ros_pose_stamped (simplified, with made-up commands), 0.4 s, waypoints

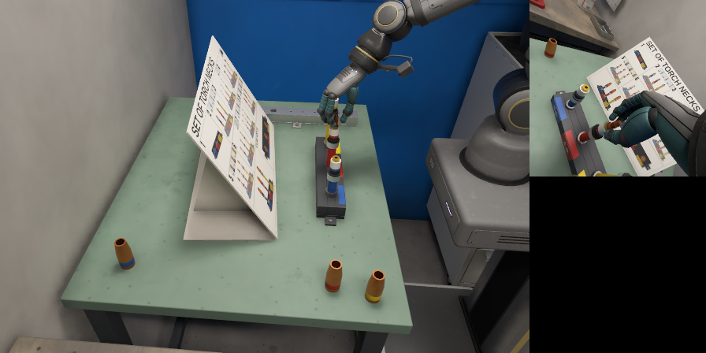R 419 1 169, -1 -1 -100, 89 45 -1, 16, tips 12 25 105, 20 53 105, 5 54 106. Base. Camera 506 747 627, 7 -76 -64, -100 -9 0
pose: {position: {x: 0.4186, y: 0.0007, z: 0.1691}, orientation: {x: -0.526, y: -0.850, z: 0.006, w: 0.004}}
gripper: {position: 0.0156}
thumb: {thumb_x: 0.0123, thumb_y: 0.0253, thumb_z: 0.1046}
index: {index_x: 0.0201, index_y: 0.0533, index_z: 0.1052}
middle: {middle_x: 0.0054, middle_y: 0.0537, middle_z: 0.1056}
base: {forward: 0.0000, left: 0.0000, turn_left: 0.000}

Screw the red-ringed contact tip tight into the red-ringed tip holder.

pose: {position: {x: 0.4212, y: -0.0004, z: 0.1705}, orientation: {x: -0.053, y: -0.999, z: 0.001, w: -0.004}}
gripper: {position: 0.0160}
thumb: {thumb_x: 0.0123, thumb_y: 0.0246, thumb_z: 0.1046}
middle: {middle_x: 0.0054, middle_y: 0.0546, middle_z: 0.1053}
